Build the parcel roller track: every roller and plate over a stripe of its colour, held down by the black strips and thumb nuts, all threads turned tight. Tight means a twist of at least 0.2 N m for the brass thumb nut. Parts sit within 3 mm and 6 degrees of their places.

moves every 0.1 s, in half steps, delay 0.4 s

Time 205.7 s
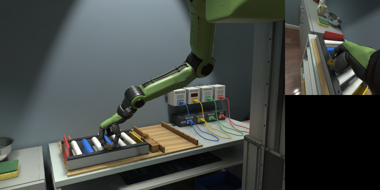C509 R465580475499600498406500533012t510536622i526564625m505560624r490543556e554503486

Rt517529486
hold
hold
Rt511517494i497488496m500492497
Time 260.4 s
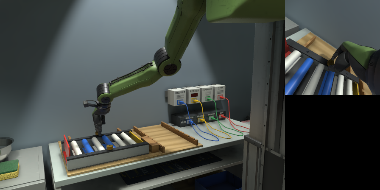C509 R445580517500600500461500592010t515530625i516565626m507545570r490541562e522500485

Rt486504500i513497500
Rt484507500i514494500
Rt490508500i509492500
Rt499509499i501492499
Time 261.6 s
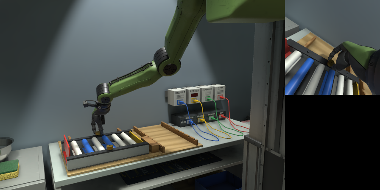C509 R445580517500600500461500592002t503536624i528561626m507545570r490541562e522500485

Rt510509497i494491497
Rt509510497i495491497
Rt507511497
Rt503499499i498502500
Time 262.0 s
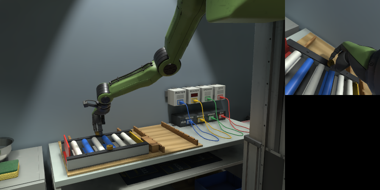C509 R445580517500600500461500592007t509532625i522564626m507545570r490541562e522500485

Rt502496499i499505500
Rt501496500
Rt495498500i505503500
Rt488501500i511499500
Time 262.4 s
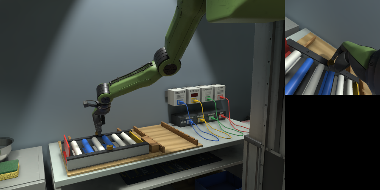C509 R445580517500600500461500592009t516530625i515565625m507545570r490541562e522500485

Rt484506500i514494500
Rt488508500i511492500
Rt496509500i505492500
Rt504510499i498491498
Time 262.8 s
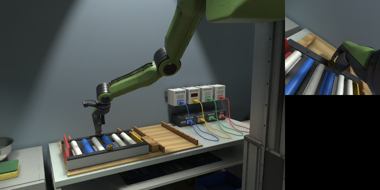C509 R445580517500600500461500592016t514527624i517570625m507545570r490541562e522500485

Rt508511499i495490498
Rt509506500i495493498
hold
Rt509505499i495494498
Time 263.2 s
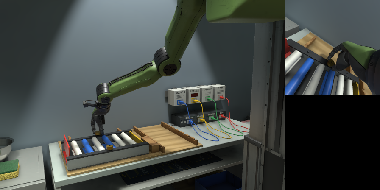C509 R445580517500600500461500592001t501536624i530560625m507545570r490541562e522500485

Rt509505498i494494497
R500502500t510506498i493494497
Rt511507497i493493497
Rt511508497i494492497
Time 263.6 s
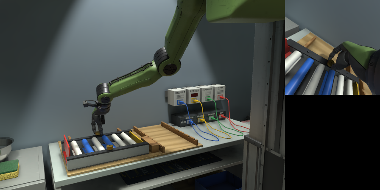C509 R445580517500600500461500592001t504536625i528560626m507545570r490541562e522500485

Rt511510497i495492497
hold
Rt505500500i498501500
Rt504497499i499504500
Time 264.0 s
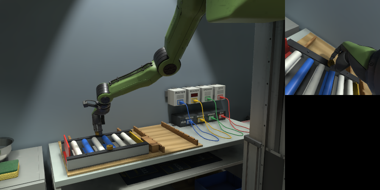C509 R445580517500600500461500592008t509532625i520564626m507545570r490541562e522500485

Rt504496499i499505500
Rt498497500i502503500
Rt490500500i508500500
Rt485504500i514496500
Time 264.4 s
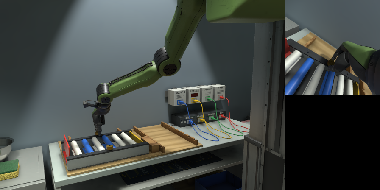C509 R445580517500600500461500592011t515530625i515566625m507545570r490541562e522500485

Rt485508500i514493500
Rt492508500i507493500
Rt501509500i500491499
Rt507511499i494490498
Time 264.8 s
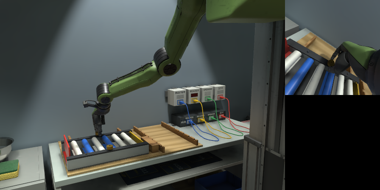C509 R445580517500600500461500592015t511527624i520569625m507545570r490541562e522500485

Rt508510499i494490498
Rt508506499i495493498
Rt509505499i496494498
Rt510505499i495494497
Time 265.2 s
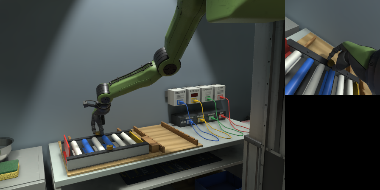C509 R445580517500600500461500592001t501536624i530560625m507545570r490541562e522500485

Rt511505498i494494497
Rt512506498i493494497
Rt512508497i494493497
Rt511509497i494492497
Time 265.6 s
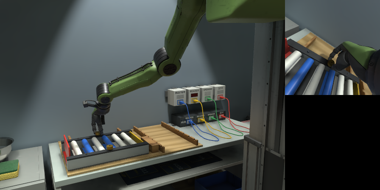C509 R445580517500600500461500592002t503536624i527560626m507545570r490541562e522500485

Rt510510497
Rt509511497
Rt506499500i499503500
Rt505496500i499506500
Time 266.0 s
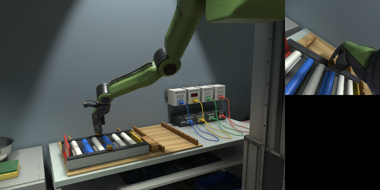C509 R445580517500600500461500592009t510531624i518564625m507545570r490541562e522500485

Rt502496500i500505500
Rt494498500i505502500
Rt487503500i512498500
Rt484507500i514494500
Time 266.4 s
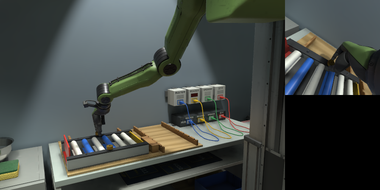C509 R445580517500600500461500592011t515529625i515566625m507545570r490541562e522500485

Rt489508500i510493500
Rt498509499i503492499
Rt505510499i497490498
Rt508510499i494489498
